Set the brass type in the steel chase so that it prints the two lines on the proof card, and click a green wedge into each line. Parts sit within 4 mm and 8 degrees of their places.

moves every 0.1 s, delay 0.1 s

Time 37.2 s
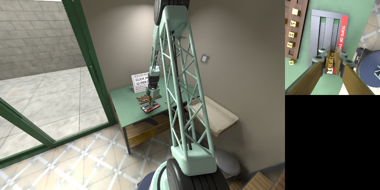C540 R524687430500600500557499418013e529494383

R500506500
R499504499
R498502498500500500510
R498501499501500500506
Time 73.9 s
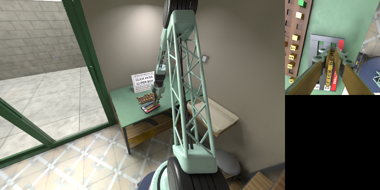C540 R538687440500600500557500418013e539497387

R498504499
R498503499500500500510
R498501499500500500506
hold
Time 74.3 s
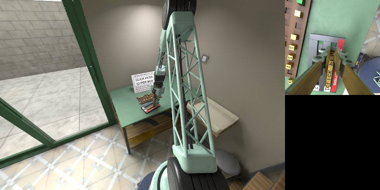C540 R538689440500600500557500418013e539499388

R500500499
hold
hold
hold
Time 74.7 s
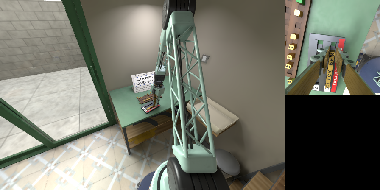C540 R538689439500600500558500418019e539498388

R500495500
R498490501
R489487505500501500500
R477488511500503500500
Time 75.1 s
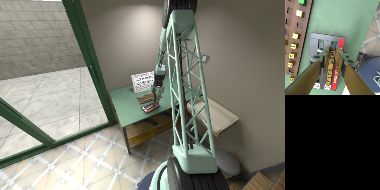C540 R535686440500600501557500418019e537496386

R463492518499505500500
R454497523499506500500
R449501525500506500500
R450501524501506501500
